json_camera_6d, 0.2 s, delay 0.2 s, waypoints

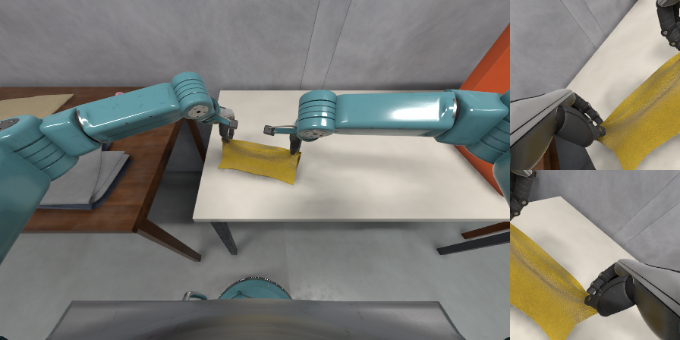R 121 -61 529, -1 62 78, 24 -76 61, 0, tips 18 42 123, 22 58 125, 5 55 124. L -90 -103 560, -2 62 78, -24 76 -61, 1, tips 17 -41 123, 21 -58 126, 2 -55 124. Base. Head 0 54. Camera 491, 0 -58 -81
{"right": {"position": [0.121, -0.061, 0.529], "rotation": [-0.970, -0.196, 0.143, 0.243, -0.758, 0.606], "gripper": 0.000, "thumb": [0.018, 0.042, 0.123], "index": [0.022, 0.058, 0.125], "middle": [0.005, 0.055, 0.124]}, "left": {"position": [-0.090, -0.103, 0.560], "rotation": [0.970, 0.199, -0.139, -0.242, 0.757, -0.607], "gripper": 0.001, "thumb": [0.017, -0.041, 0.123], "index": [0.021, -0.058, 0.126], "middle": [0.002, -0.055, 0.124]}, "base": [0.000, 0.000, 0.000], "head": [0.001, 0.951]}

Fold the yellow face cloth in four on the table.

{"right": {"position": [0.128, -0.071, 0.555], "rotation": [-0.970, -0.197, 0.141, 0.242, -0.771, 0.589], "gripper": 0.000, "thumb": [0.021, 0.078, 0.101], "index": [0.019, 0.030, 0.110], "middle": [0.005, 0.043, 0.118]}, "left": {"position": [-0.084, -0.114, 0.586], "rotation": [0.970, 0.198, -0.139, -0.241, 0.767, -0.595], "gripper": 0.000, "thumb": [0.021, -0.079, 0.101], "index": [0.019, -0.028, 0.111], "middle": [0.004, -0.043, 0.118]}, "base": [0.000, 0.000, 0.000], "head": [-0.001, 0.950]}
